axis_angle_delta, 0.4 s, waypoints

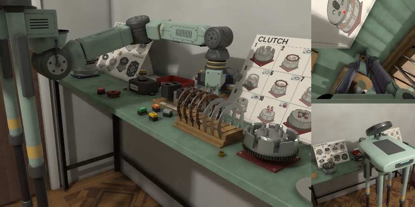R 636 -382 19, 0 0 -100, -86 -51 0, 13. Base. Camera -90 -1032 356, 57 76 -31, 81 -59 1

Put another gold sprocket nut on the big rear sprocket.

position: -0.1 0.9 11.9; rotation: -0.05 -0.03 1.00 2.5; gripper: 0.0
base: 0.0 0.0 0.0
